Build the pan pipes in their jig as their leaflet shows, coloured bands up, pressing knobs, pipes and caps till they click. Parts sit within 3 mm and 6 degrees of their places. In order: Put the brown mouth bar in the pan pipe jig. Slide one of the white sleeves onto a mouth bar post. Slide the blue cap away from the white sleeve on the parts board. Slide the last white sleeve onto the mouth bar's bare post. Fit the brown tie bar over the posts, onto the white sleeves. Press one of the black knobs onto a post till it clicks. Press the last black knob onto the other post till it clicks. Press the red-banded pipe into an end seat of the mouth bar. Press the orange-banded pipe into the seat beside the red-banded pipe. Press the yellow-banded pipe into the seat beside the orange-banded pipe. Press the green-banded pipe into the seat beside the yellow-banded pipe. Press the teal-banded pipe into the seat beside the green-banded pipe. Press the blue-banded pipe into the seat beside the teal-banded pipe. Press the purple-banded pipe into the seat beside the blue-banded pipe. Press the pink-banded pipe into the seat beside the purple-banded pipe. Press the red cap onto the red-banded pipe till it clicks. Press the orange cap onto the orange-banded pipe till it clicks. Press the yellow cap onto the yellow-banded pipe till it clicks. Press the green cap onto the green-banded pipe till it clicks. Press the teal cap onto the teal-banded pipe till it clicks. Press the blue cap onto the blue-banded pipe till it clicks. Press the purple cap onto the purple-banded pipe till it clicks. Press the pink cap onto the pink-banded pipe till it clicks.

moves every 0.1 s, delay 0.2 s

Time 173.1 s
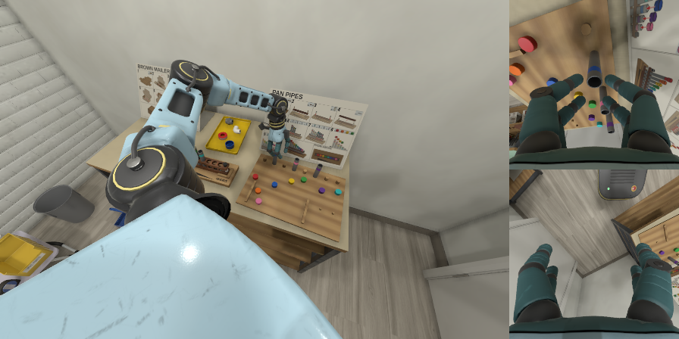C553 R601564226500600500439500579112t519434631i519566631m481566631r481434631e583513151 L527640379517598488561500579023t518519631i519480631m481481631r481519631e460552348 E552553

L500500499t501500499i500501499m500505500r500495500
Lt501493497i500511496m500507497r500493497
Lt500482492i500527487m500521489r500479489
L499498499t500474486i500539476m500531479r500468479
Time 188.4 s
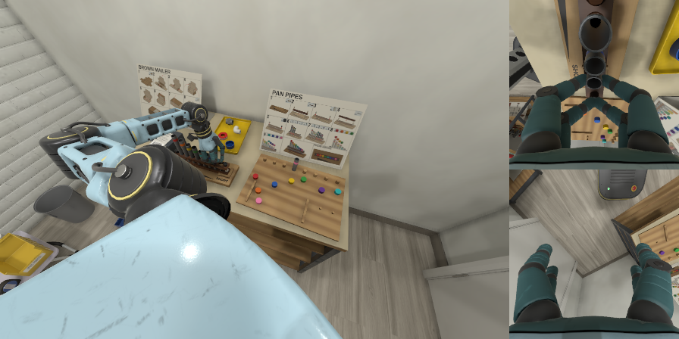C553 R601564226500600500439500579112t519434631i519566631m481566631r481434631e584513153 L459639369519598493533501594013t518515630i519485631m481496627r481506627e407567312 E552553

L499505500t500485494i500524489m500517490r500483491
L498502500t500500501i500501500m500500501r500500501
L498500500t500502500i500498500m500498500r500502500
L499499500t500504500i500496500m500496500r500504500e499504496
L500498499t500509500i500491500m500487501r500511501
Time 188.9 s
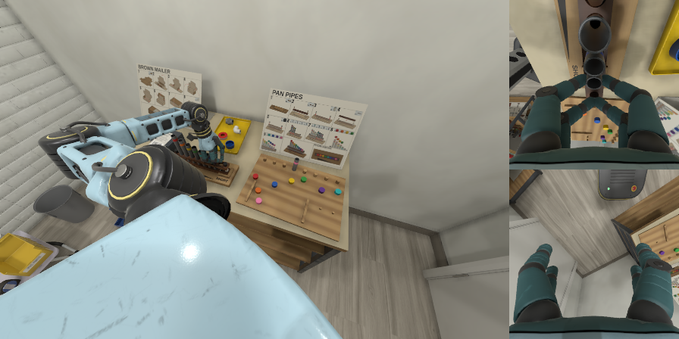C553 R601564226500600500439500579112t519434631i519566631m481566631r481434631e584513152 L459638368519598492533501594016t518516630i519484631m481495628r481507628e407566311 E552553

L500495499t500511501i500491500m500485502r500513502
L499487498t500506501m500486502r500513502
L501480499i500497500m500490502r500509502
L511479499t500499500
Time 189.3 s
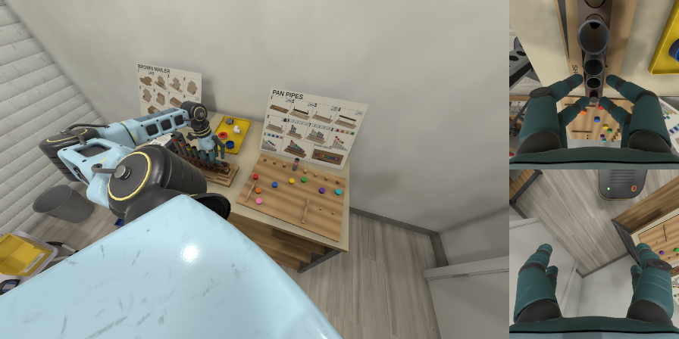C553 R601564226500600500439500579112t519434631i519566631m481566631r481434631e584513151 L459638368519598492533501594033t518525631i519476631m481483630r481517629e407567310 E552553

L524482500i500501500r500503501
L544488501m500498500e513495525
L561492502e521493536
L571496503r500501500e530480547
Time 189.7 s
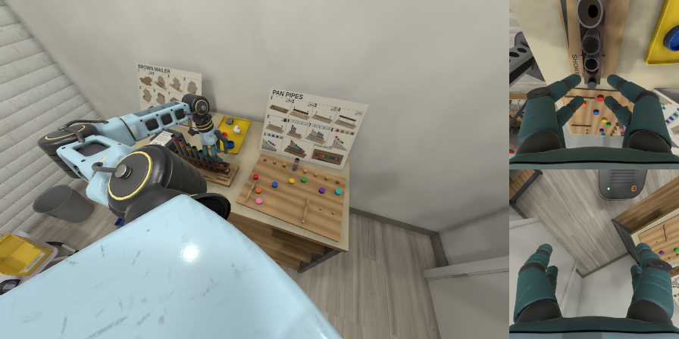C553 R601564226500600500439500579112t519434631i519566631m481566631r481434631e584513152 L464631368519598492533501594035t518525631i519474631m481476631r481524631e408566311 E552553

L576499503500498499500e539471552
L578503502500496499500
L579504501501494499500
L579505501501492499500
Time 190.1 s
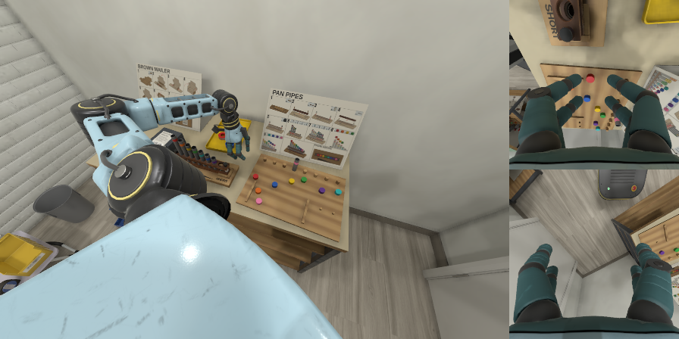C553 R601564226500600500439500579112t519434631i519566631m481566631r481434631e584513151 L492630369519598492531502595034t518525631i519475631m481475631r481525631e421557331 E552553

L579505501501491499500e565485536
L579507501501491499500e569490529
L579507501501491499500
L577507501501492499500
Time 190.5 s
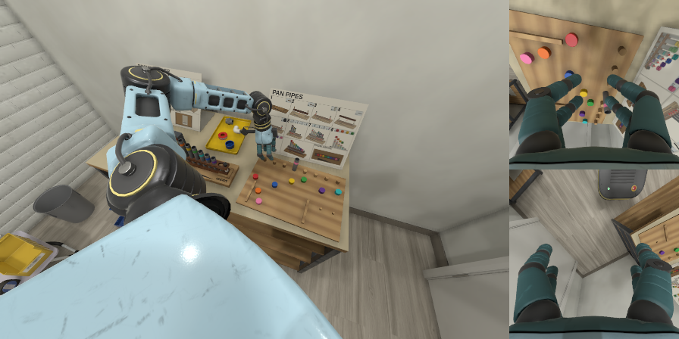C553 R601564226500600500439500579112t519434631i519566631m481566631r481434631e583513151 L517632370519598494523502597034t518525631i519475631m481475631r481525631e438551342 E552553

L571507501501494498500
L556506500502496498500
L539505500
L521502500501499499500
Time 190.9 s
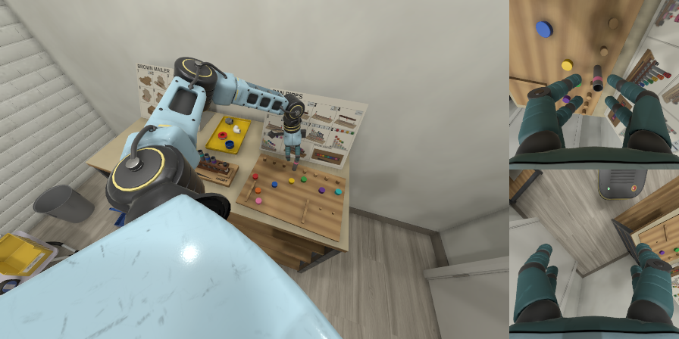C553 R601564226500600500439500579112t519434631i519566631m481566631r481434631e583513151 L545635371520598496514501599034t518525631i519475631m481475631r481525631e468551348 E552553

hold
hold
hold
hold
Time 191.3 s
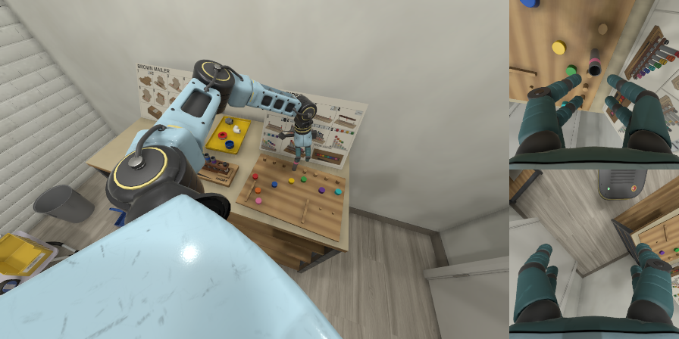C553 R601564226500600500439500579112t519434631i519566631m481566631r481434631e583513151 L550636371520598497513500599034t518525631i519475631m481475631r481525631e473551348 E552553

L500510499t500496500i500503500m500503500r500497500
L500519499501500500500t500493499i500510498m500510498r500490498
L500521500t500497500i500503500m500503500r500497500
L500515500t500492498i500512497m500512497r500488497
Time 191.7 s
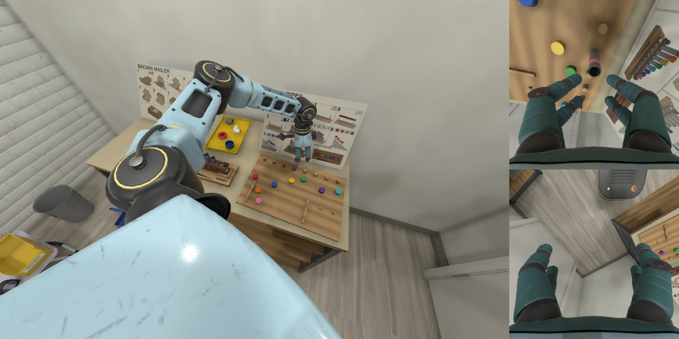C553 R601564226500600500439500579112t519434631i519566631m481566631r481434631e583513151 L551638371521598497513500599031t518524631i519476631m481476631r481524631e473552348 E552553

L500508500t500501501i500498501m500498501r500502501
Lm500497501
Lt500504501i500494501
hold
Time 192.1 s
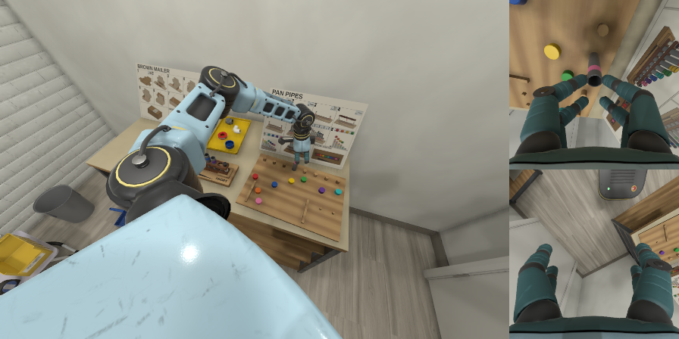C553 R601564226500600500439500579112t519434631i519566631m481566631r481434631e583513151 L551643371520598497513500599020t518519631i519483630m481483630r481517630e475555347 E552553

Li500499500
Lt500493500i500506500m500506500r500495500
L499500499t500489500i500511500m500510500
Lt500495500m500505500r500495500
Li500499500m500505500r500495500
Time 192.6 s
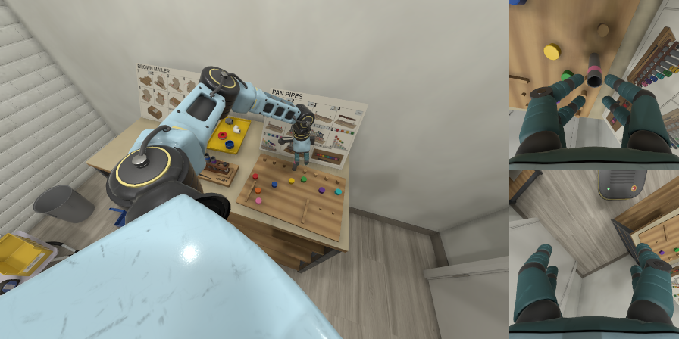C553 R601564226500600500439500579112t519434631i519566631m481566631r481434631e583513151 L551643371520598498513500599026t518521631i519479631m481479631r481520631e475555347 E552553

Li500499499m500503500r500495500
L500501499t500491497i500511496m500509497r500492497
L500500499t500481492i500529487m500524488r500477488
L500498499t500473485i500541474m500534476r500466476
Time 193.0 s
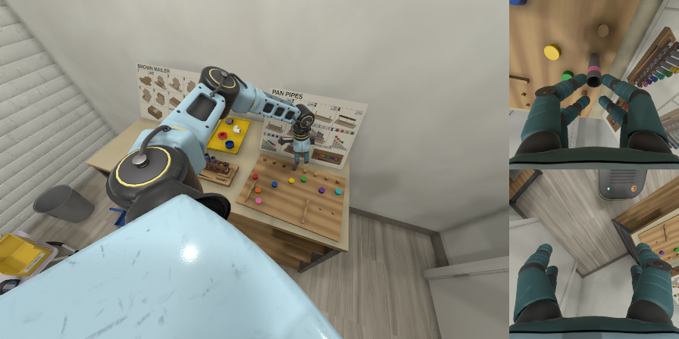C553 R601564226500600500439500579112t519434631i519566631m481566631r481434631e583513151 L551643371520598498513500599019t518517632i519482632m481487631r481514631e475555348 E552553

L499495499t500472484i500541473m500529478
L499485500t500474486i500538475m500526481r500474482
L497474500t500475487i500538476m500525482r500475483
L488464499
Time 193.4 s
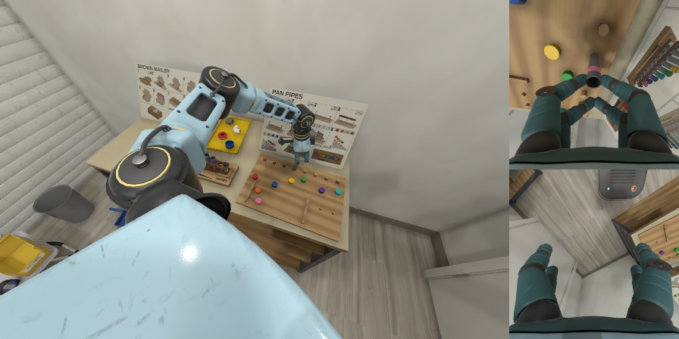C553 R601564226500600500439500579112t519434631i519566631m481566631r481434631e583513151 L551642371520598498513500599013t518514630i519484631m481496627r481506627e475554348 E552553

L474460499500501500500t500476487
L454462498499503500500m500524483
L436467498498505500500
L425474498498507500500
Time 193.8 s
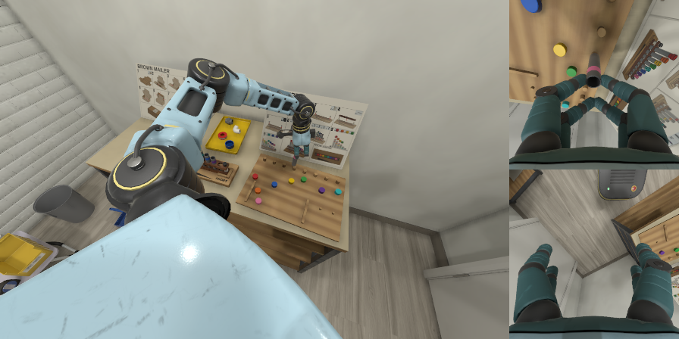C553 R600564226500600500439500579112t519434631i519566631m481566631r481434631e583513151 L547632371521598498513499599013t518514630i519484631m481496627r481506627e468550348 E552553

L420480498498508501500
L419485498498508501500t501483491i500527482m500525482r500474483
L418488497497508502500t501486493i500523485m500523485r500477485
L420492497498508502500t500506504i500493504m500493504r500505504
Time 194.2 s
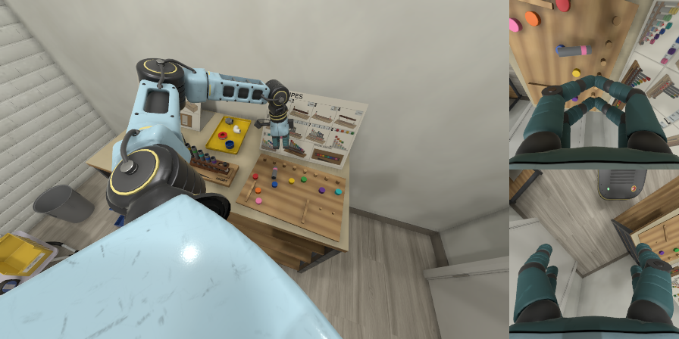C553 R601563226500600500439500579112t519434631i519566631m481566631r481434631e583513151 L523622371521598496520500598000t518505627i519496627m481496627r481506627e443549344 E552553

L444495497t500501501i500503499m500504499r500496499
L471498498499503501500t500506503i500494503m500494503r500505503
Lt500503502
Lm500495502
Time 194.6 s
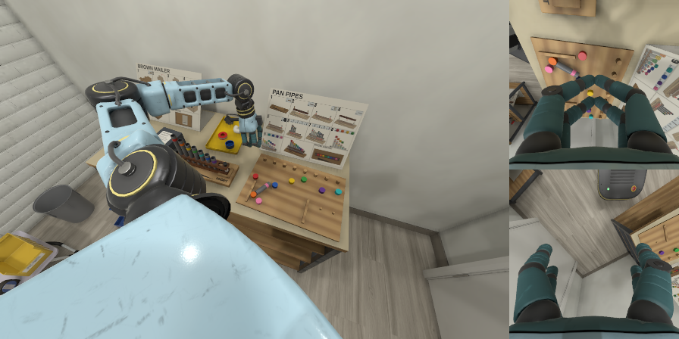C553 R601563226500600500439500579112t519434631i519566631m481566631r481434631e584513151 L496619371520598492529502596000t519508629i519494629m481494629r481507629e423555332 E552553

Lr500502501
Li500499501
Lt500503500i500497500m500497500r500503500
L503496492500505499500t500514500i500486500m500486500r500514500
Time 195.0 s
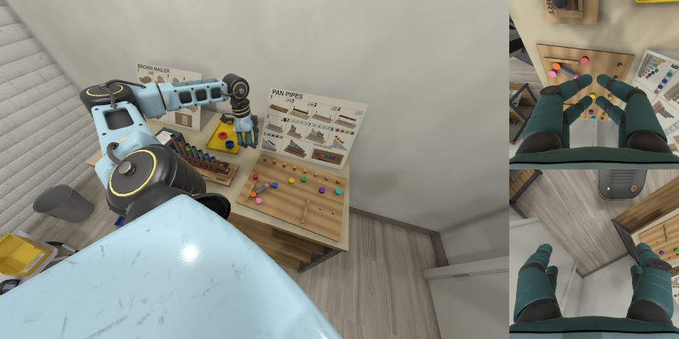C553 R601564226500600500439500579112t519434631i519566631m481566631r481434631e583513151 L495619371519598491530503595006t519511631i519489631m481489631r481511631e422555332 E552553

L508493484499512497500i500486500m500486500
L513495477498524494500
L514500473496536492500
L514506473494544491500
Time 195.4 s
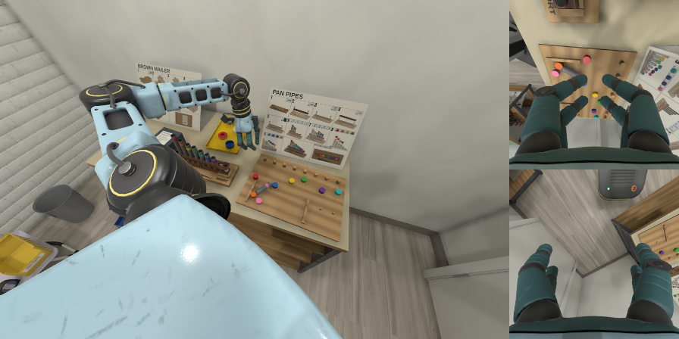C553 R601564226500600500439500579112t519434631i519566631m481566631r481434631e584513151 L497617367520597489538503592029t519523631i519478631m481478631r481522631e422555332 E552553

L513511476492546491500
L512514480490547492500
L511516482489547493500
L510518484489548494500
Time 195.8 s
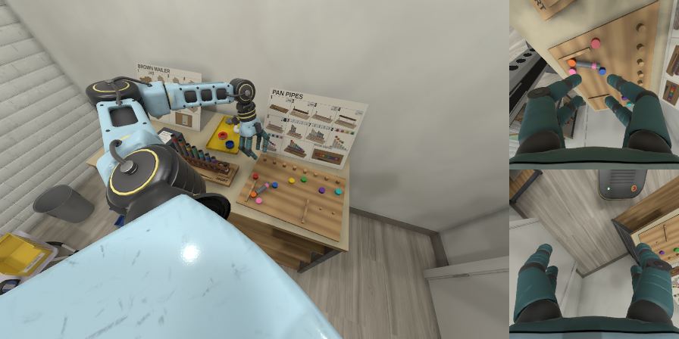C553 R601564226500600500439500579112t519434631i519566631m481566631r481434631e584513151 L502620358519594471579502561034t519525631i519475631m481475631r481525631e428553337 E552553

L510519485489548496500e549495524
L509521486488548498500e555497522
L509522487488547500500e561500518
L508524488489547501500e562506513
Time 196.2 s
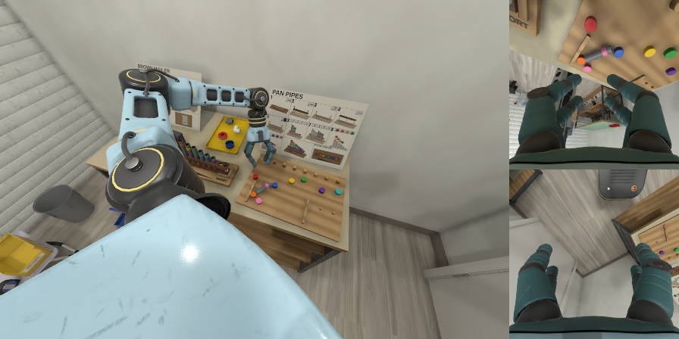C553 R601564226500600500439500579112t519434631i519566631m481566631r481434631e583513151 L505626353505588453599502513034t519525631i519475631m481475631r481525631e439552343 E552553

L508525488489547503500e565512508
L508530488490546504500e565516502
L508534488491544506500
L506534489494533505500
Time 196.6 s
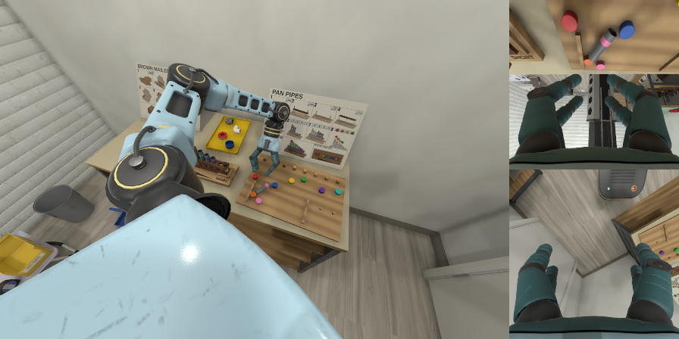C553 R601563226500600500439500579112t519434631i519566631m481566631r481434631e583513151 L507635348469579447587501450034t519525631i519475631m481475631r481525631e467555348 E552553

L504531491497519503500
L502522494500508500500
hold
hold
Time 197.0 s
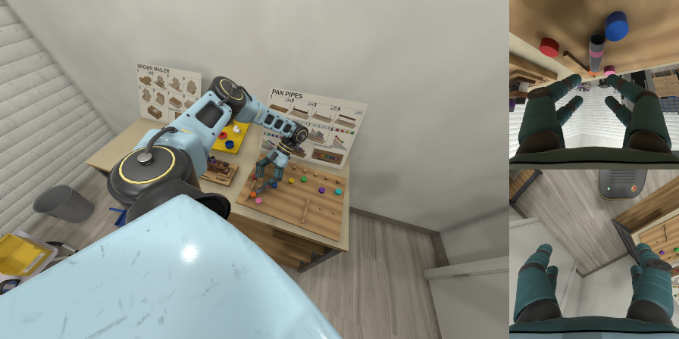C553 R601563226500600500439500579112t519434631i519566631m481566631r481434631e583513151 L508645345447573456564500423034t519525631i519475631m481475631r481525631e479561346 E552553

hold
hold
L499508501500500500500t500499500i500501500m500501500r500499500
L499516501500501500500t500493498i500511497m500511497r500489497
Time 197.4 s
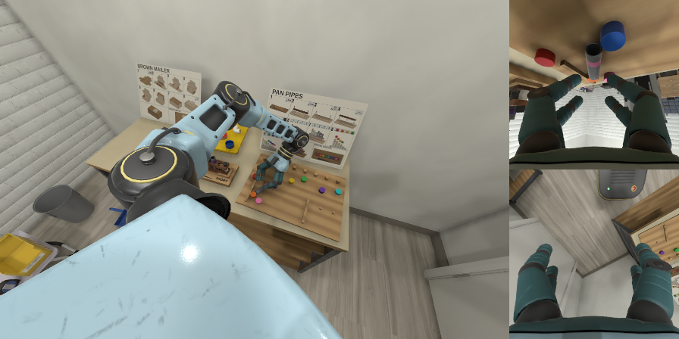C553 R601563226500600500439500579112t519434631i519566631m481566631r481434631e583513151 L509648345447573458562500422034t519525631i519475631m481475631r481525631e481562346 E552553

L499519501t500497500i500503500m500503500r500497500
L499515500t500492498i500512497m500512497r500488497
L499510499t500501501i500498501m500499501r500502501
L499506499m500498501
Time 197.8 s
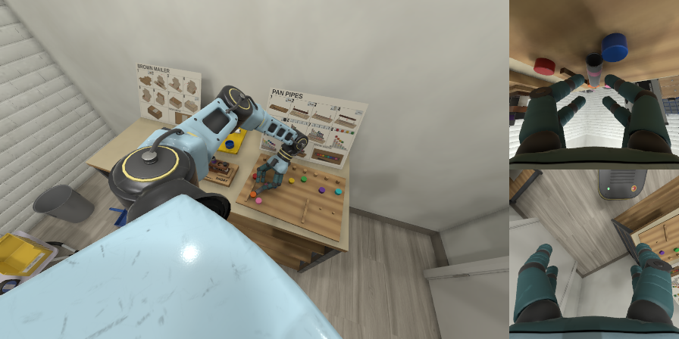C553 R601563226500600500439500579112t519434631i519566631m481566631r481434631e583513151 L509653345446573458562500421024t519521630i519481630m481481630r481519630e483565345 E552553

hold
Li500497501
hold
Lm500499500
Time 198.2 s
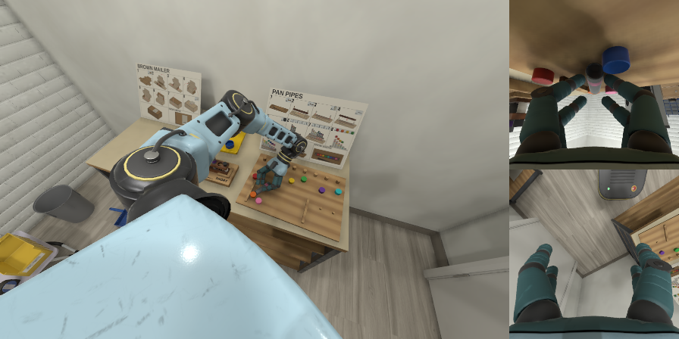C553 R601563226500600500439500579112t519434631i519566631m481566631r481434631e583513151 L509656345446573458561500421026t519522631i519479631m481479631r481521631e484567344 E552553

hold
Lt500495500i500505500m500505500r500496500
Lm500505500
L499500499t500495500
Lt500495500i500505500m500505500r500496500
Lt500499500i500500501m500504500r500496500
